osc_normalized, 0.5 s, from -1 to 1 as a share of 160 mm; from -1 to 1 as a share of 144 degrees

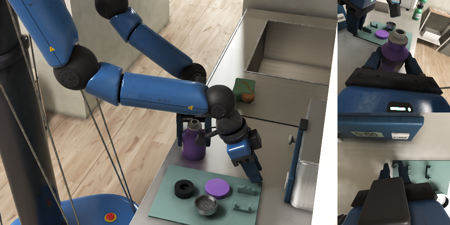R 612 -151 38, 44 5 -90, 12 -99 0, 27. L 446 -71 46, 19 -93 -31, -98 -20 0, 63. Base. Camera 601 -983 799, -19 79 -58, 97 23 -1

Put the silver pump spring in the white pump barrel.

[0.010, 0.002, -0.023, 0.000, 0.000, 0.000, 0.53, 0.000, 0.000, 0.000, 0.000, 0.000, 0.000, -0.21, 0.000, 0.000, 0.000]
